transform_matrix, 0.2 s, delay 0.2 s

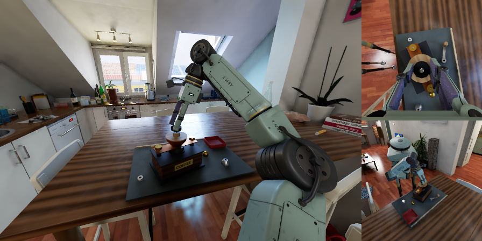R 655 131 196, -12 35 -93, 94 33 0, 38. Base. Head 13 19. Camera 247 21 353, 92 21 -32, 22 -97 0
matrix: -0.306 0.945 -0.118 0.655 0.877 0.328 0.351 0.131 0.370 0.004 -0.929 0.196; gripper: 0.038
base: 0.000 0.000 0.000
head: 0.226 0.331

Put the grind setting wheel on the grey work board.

matrix: -0.017 1.000 -0.004 0.655 0.929 0.017 0.370 0.131 0.370 0.002 -0.929 0.207; gripper: 0.029
